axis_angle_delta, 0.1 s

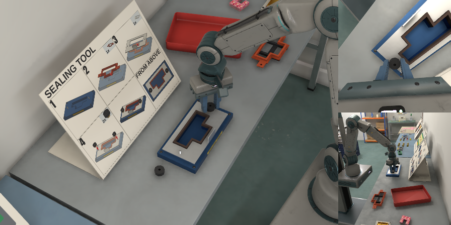R 484 -15 45, -1 0 -100, 53 85 0, 28. Base. Camera -48 834 1194, 41 -50 -76, -80 -60 -3

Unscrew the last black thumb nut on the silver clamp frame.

position: 0.0 0.0 0.1; rotation: 0.00 0.00 -1.00 17.0; gripper: 3.7
base: 0.0 0.0 0.0
